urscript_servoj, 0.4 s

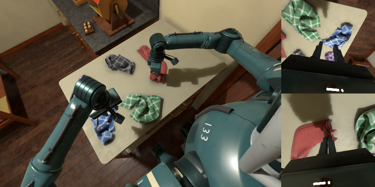R joints 73 23 -74 92 75 -99 22, 471 -69 900, -1 1 -100, -69 72 1, 5. L joints 85 60 -68 125 93 -104 65, 377 232 1014, 10 0 -99, 0 100 0, 35. Torso joints 367. Base. Camera 146 188 1505, 41 -17 -90, -56 -83 -9
servoj([1.2772, 0.4045, -1.2888, 1.6076, 1.3135, -1.7320, 0.3756]) # right
rq_move(244) # right
servoj([1.4862, 1.0430, -1.1830, 2.1889, 1.6243, -1.8096, 1.1356]) # left
rq_move(175) # left
set_torso([0.367])
set_base([0.000, 0.000, 0.0000])

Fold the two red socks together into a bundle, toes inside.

servoj([1.2442, 0.4362, -1.2347, 1.4807, 1.4066, -1.7002, 0.2215]) # right
rq_move(240) # right
